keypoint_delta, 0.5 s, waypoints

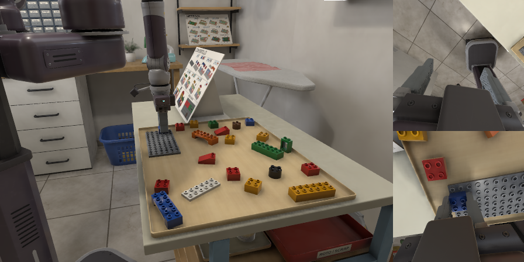R -124 331 881, 1 100 0, 23 0 -97, 31. L -412 50 1130, 0 100 -1, 68 0 -73, 94. Base. Camera 362, -1 37 93, 100 2 0

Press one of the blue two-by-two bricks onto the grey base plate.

R500500499497500514504499485 L501500501500500499500500499 B500500500
